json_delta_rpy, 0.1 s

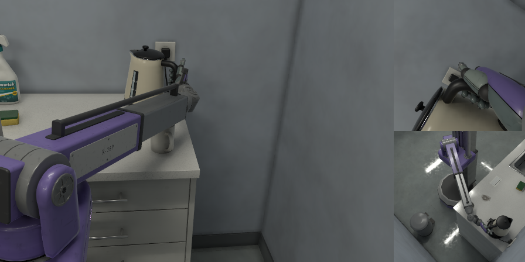R 376 879 1087, -70 69 19, 69 72 -9, 0, tips 54 100 78, 21 37 79, 5 33 71, -11 31 67, -28 40 71. Camera 237 -609 1585, 16 88 -45, 99 -15 6

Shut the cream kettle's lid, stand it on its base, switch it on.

{}
